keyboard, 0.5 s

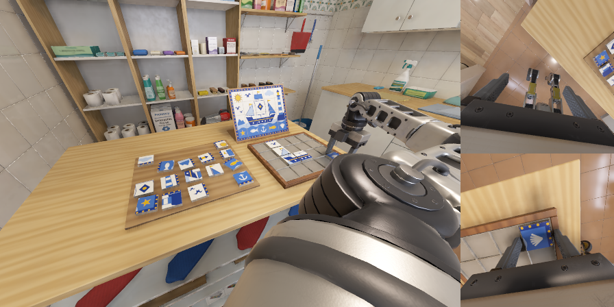R 424 359 490, 0 100 0, 38 0 -93, 66. L -354 145 7, 0 100 0, 62 0 79, 110. Base. Head -52 36. Camera 391, 0 58 81, 100 0 0

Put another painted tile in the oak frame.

R> a26 r27 s8 q6
